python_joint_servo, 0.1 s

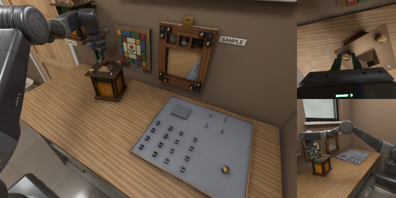R joints -30 69 23 0 88 37, 737 319 191, 0 0 -100, -11 -99 0, 31. Torso joints 521. Base. Camera 187 -341 596, 64 40 -66, 51 -86 -3
arm.servo_j([-0.528, 1.213, 0.395, -0.003, 1.533, 0.639])
arm.gripper.move(0.031)
torso.move(0.521)
base.move(0.000, 0.000, 0.000)

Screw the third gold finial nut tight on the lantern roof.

arm.servo_j([-0.527, 1.214, 0.393, -0.004, 1.534, 0.150])
